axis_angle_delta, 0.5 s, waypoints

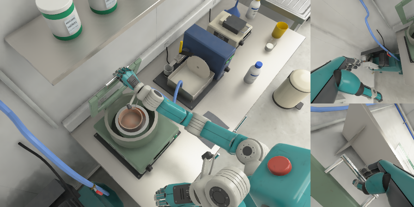R 463 -462 535, 69 -61 -40, 30 -26 92, 5, tips 10 22 82, 14 39 84, 2 35 83, -9 38 81, -18 41 72. L 299 -36 662, 0 0 -100, -100 0 0, 63, tips 10 8 81, 14 -69 82, 3 -70 83, -8 -70 80, -19 -69 68. Camera 347 14 1209, -3 -46 -89, -100 5 0

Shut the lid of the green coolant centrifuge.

right position: -7.5 7.6 -6.7; rotation: 0.62 0.78 0.04 3.9; gripper: 0.0; thumb: 0.0 0.7 0.0; index: 0.0 0.0 -0.1; middle: 0.1 -0.3 -0.1; ring: 0.0 0.1 0.0; little: 0.0 0.0 -0.1
left position: -0.1 0.0 0.0
